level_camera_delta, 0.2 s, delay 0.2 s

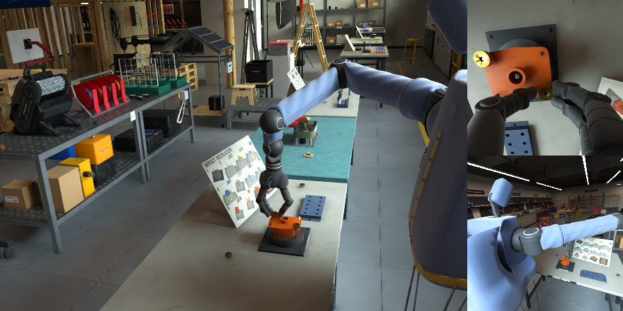R 122 768 1495, 0 100 0, -90 0 44, 24, tips 0 -25 177, 15 20 177, -15 22 178. Base. Camera 871, -2 33 94, 100 5 0

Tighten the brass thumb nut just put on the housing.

R500494502500444500502t500500500i500502501m500501500 B500500500
